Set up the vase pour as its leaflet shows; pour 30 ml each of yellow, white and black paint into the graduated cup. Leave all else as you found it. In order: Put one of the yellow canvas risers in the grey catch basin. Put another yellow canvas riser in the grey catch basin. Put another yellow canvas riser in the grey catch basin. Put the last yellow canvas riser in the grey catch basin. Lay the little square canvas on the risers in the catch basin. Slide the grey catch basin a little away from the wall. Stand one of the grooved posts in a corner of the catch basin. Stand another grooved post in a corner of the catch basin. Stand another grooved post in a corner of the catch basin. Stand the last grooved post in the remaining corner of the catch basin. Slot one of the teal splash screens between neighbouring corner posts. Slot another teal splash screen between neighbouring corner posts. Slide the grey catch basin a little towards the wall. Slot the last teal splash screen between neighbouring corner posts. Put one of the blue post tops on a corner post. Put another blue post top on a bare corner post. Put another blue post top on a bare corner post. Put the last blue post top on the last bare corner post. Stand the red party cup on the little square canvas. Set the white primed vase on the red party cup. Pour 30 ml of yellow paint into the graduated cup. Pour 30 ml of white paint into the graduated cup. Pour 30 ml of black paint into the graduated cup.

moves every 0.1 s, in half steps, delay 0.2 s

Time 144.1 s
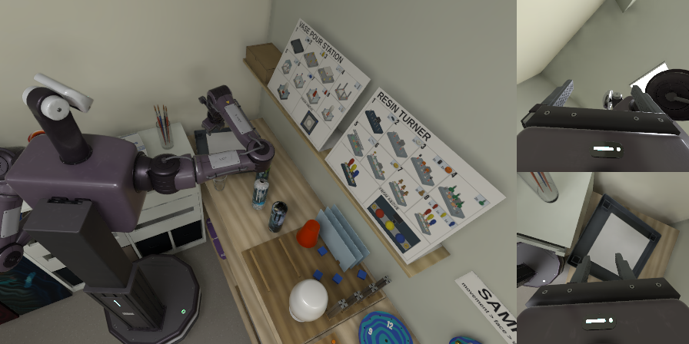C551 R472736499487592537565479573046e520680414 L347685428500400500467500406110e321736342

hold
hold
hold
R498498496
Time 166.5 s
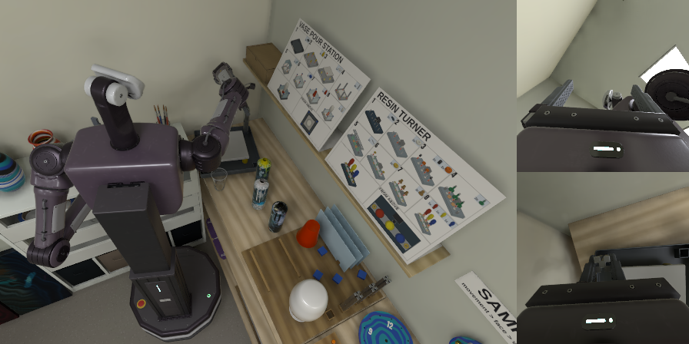C551 R511757560541590511525500403024e495670484 L369685436500400500482500402110e357736346

R499518496
R498518494
R498518494
R499518496
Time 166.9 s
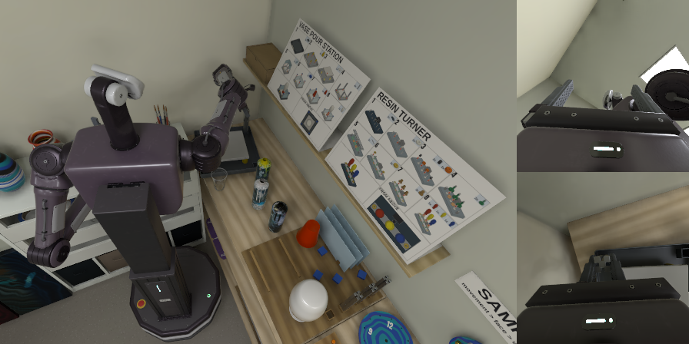C551 R511759560542590511525500403024e494672484 L369685436500400500482500402110e357736346

R499518496
R498522494
R498528494
R501500497499500503500
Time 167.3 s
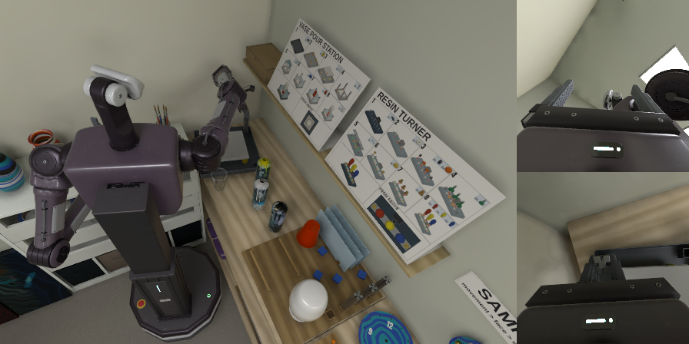C551 R511760560542590511525500403024e493673484 L369685435500400500482500402110e357736346

hold
hold
hold
hold
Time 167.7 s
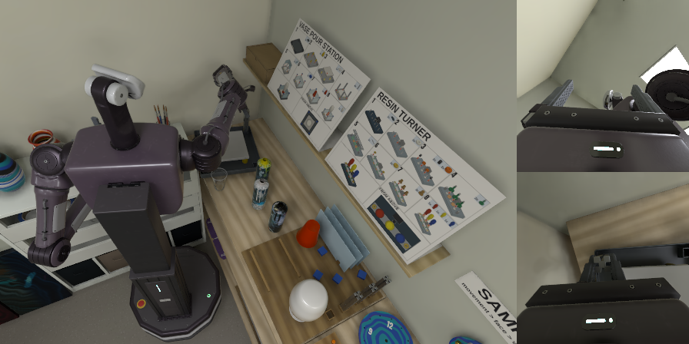C551 R511761560541591510525499403024e493673484 L369685436500400500482500402110e357736346

hold
R499500496
R498506494
R498510494
R499516496
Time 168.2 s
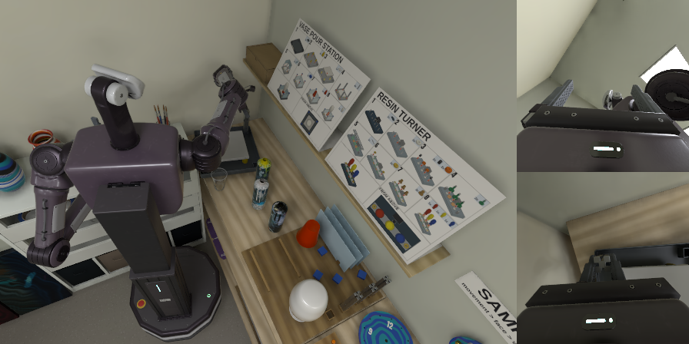C551 R511761560541591510525500403024e494673484 L369685436500400500482500402110e357736346

R499520496
R501526496
R501530496
R501534496
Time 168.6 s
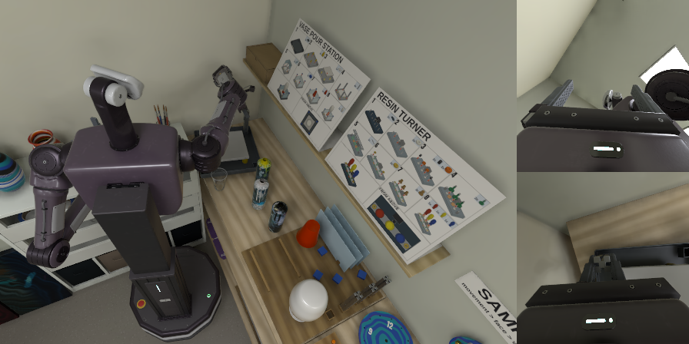C551 R511760560542590511525500403024e493673484 L369685435500400500482500402110e357736346

R501536497
R501538497
R502534495e504524499
R501530496
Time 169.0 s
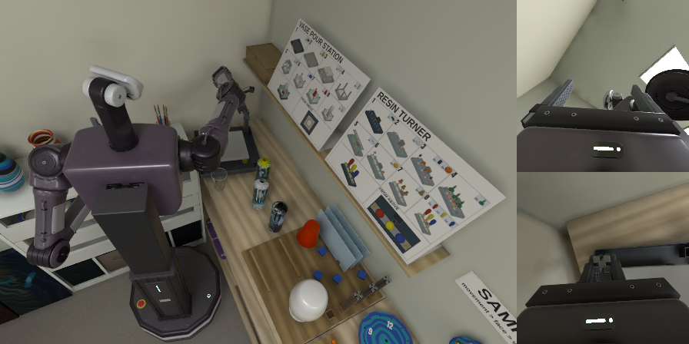C551 R511762560542590511525500403024e492675485 L369685435500400500482500402110e357736347

hold
hold
hold
R502500499500500500500
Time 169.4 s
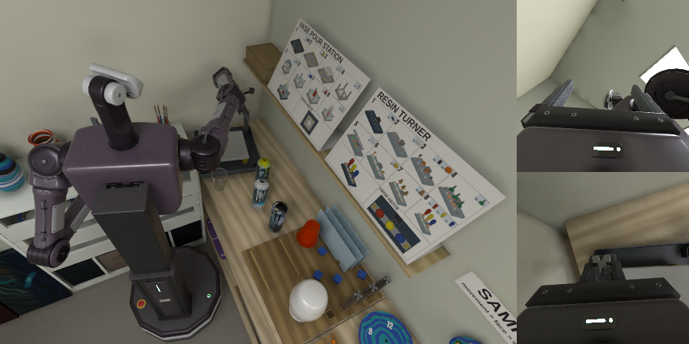C551 R511764560542590511524500403024e493677485 L369685435500400500482500402110e357735347

hold
hold
hold
hold
R499496496500500500500
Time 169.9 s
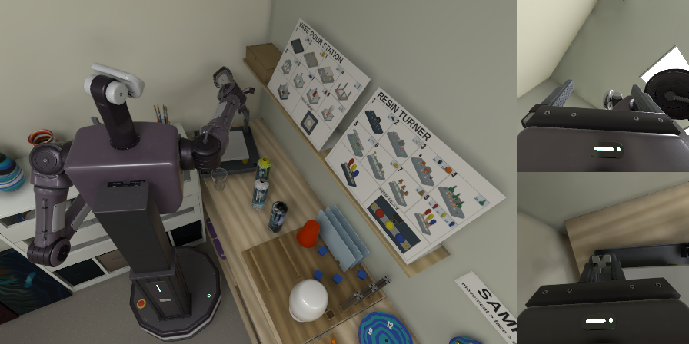C551 R511764560542590510525499403024e493676484 L369685436500400500482500402110e357735346

hold
hold
hold
R499498496500500500522
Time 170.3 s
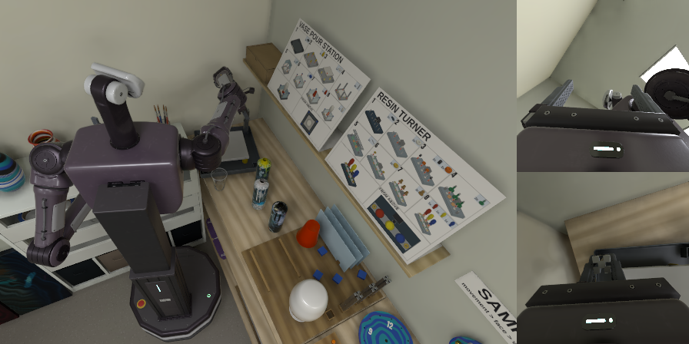C551 R511764560542590510525499403024e493676484 L369685436500400500482500402110e357735346

hold
hold
hold
R501498496
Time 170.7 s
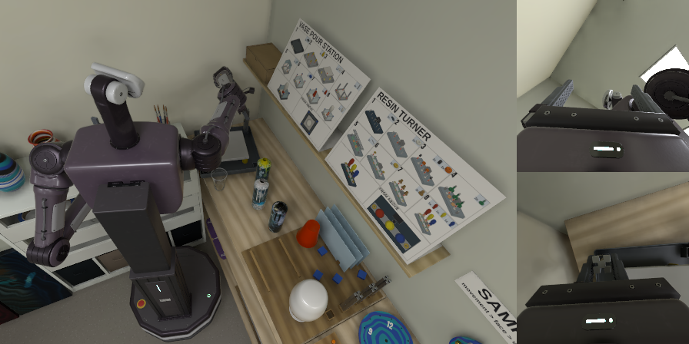C551 R511764560542590510525499403038e493676484 L369685436500400500482500402110e357735346

hold
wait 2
R481498490501500502500
R463494481501498502500
R449478465499492503500
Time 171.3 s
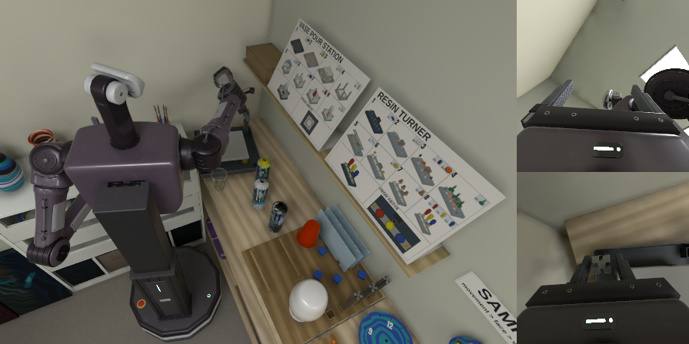C551 R511764560542590510525499403046e493676484 L369685436500400500482500402110e357735346

R440462447497486503500
R443454427496482506500
R449456412495476508500
R463460399492476507500e568460458
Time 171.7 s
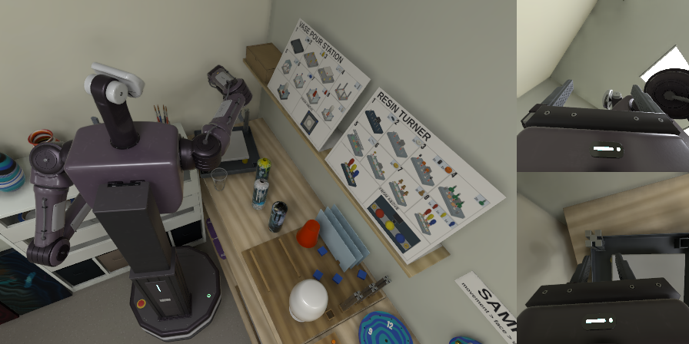C551 R501759554539591512530499405046e500669482 L369685436500400500482500402110e357735346

R476464389489478506500e561454452
R486466386489478506500e555450448
R491468382491478505500e556458443
R485466384491476505500e551468443
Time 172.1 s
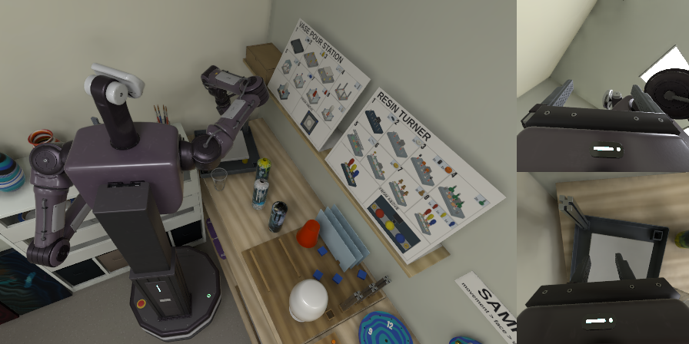C551 R492750532532594514547497412046e515659472 L369685436500400500482500402110e357735346

R477462391491474505500e538468448
R470458411494472502500e519466459
R463460433498474501500e500460472
R466470455498480501500e494468483
